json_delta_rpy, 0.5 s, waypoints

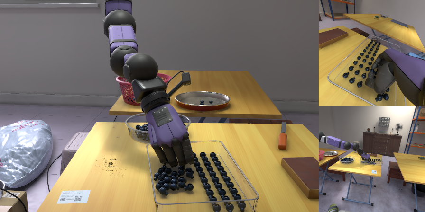R 636 306 561, -10 37 -92, 97 25 -1, 0, tips 18 34 104, 19 58 104, 7 35 82, -8 30 74, -18 32 66. Camera 1341 335 892, -95 -13 -28, -13 99 -1

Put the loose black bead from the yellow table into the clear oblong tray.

{"arm": {"position": {"x": 0.1, "y": 0.1, "z": -6.9}, "rotation": {"roll": 0.0, "pitch": -0.1, "yaw": -0.1}, "thumb": {"thumb_x": -0.1, "thumb_y": 0.9, "thumb_z": -0.7}, "index": {"index_x": 0.3, "index_y": -2.1, "index_z": -0.8}, "middle": {"middle_x": -0.1, "middle_y": -0.3, "middle_z": 0.5}, "ring": {"ring_x": -0.1, "ring_y": -0.1, "ring_z": -1.0}, "little": {"little_x": 0.4, "little_y": 0.3, "little_z": 0.9}}}
